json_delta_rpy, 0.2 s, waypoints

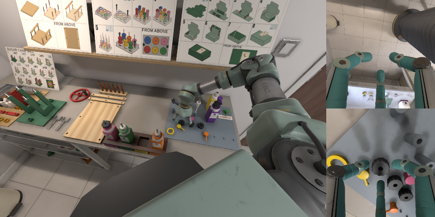R 438 -332 40, 0 0 -100, -22 -97 0, 51, tips 0 -33 146, 29 17 146, -29 17 146. L 269 424 584, 0 0 -100, 5 -100 0, 40, tips 0 28 146, 24 -14 146, -24 -14 146. Head -25 50. Camera 94 -33 690, 58 -28 -77, -43 -90 0

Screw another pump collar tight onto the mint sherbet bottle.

{"right": {"position": {"x": 1.0, "y": 0.1, "z": -12.5}, "rotation": {"roll": 0.0, "pitch": -0.1, "yaw": -0.6}, "grip": 0.35, "thumb": {"thumb_x": 0.0, "thumb_y": 0.8, "thumb_z": 0.1}, "index": {"index_x": -1.4, "index_y": -0.9, "index_z": 0.0}, "middle": {"middle_x": 1.4, "middle_y": -1.0, "middle_z": 0.0}}, "left": {"position": {"x": 0.2, "y": 0.6, "z": -0.3}, "rotation": {"roll": 0.0, "pitch": 0.0, "yaw": 0.2}, "thumb": {"thumb_x": 0.0, "thumb_y": 0.2, "thumb_z": 0.0}, "index": {"index_x": 0.4, "index_y": -0.1, "index_z": 0.1}, "middle": {"middle_x": -0.3, "middle_y": -0.3, "middle_z": 0.1}}, "head": {"pan": 0.7, "tilt": 0.0}}
